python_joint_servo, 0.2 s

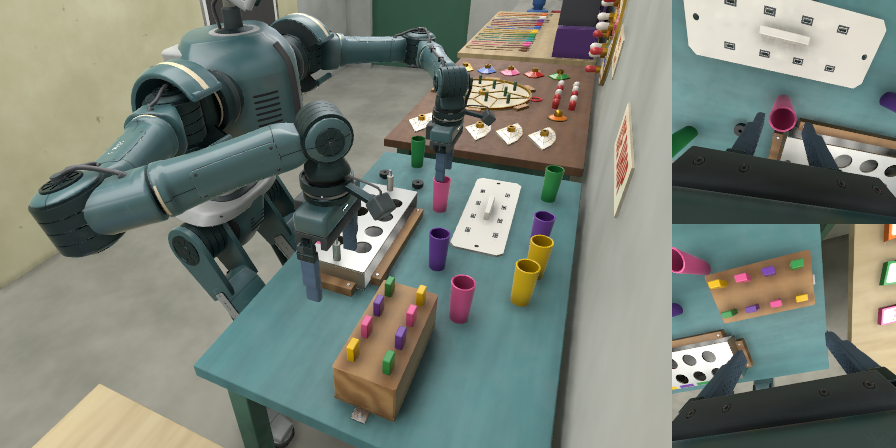R joints 91 71 -78 112 -85 101 -139, 400 -335 203, 0 1 -100, 1 -100 -1, 110. L joints 83 45 -86 109 85 -91 62, 435 178 112, 0 1 -100, -2 -100 -1, 53. Torso joints 370. Base. Camera 645 -785 627, -38 73 -57, 90 43 -5
right.servo_j([1.580, 1.247, -1.361, 1.963, -1.479, 1.767, -2.422])
right.gripper.move(0.110)
left.servo_j([1.445, 0.791, -1.494, 1.895, 1.478, -1.591, 1.082])
left.gripper.move(0.053)
torso.move(0.370)
base.move(0.000, 0.000, 0.000)

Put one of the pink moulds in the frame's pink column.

left.servo_j([1.403, 0.793, -1.513, 1.894, 1.435, -1.553, 1.080])
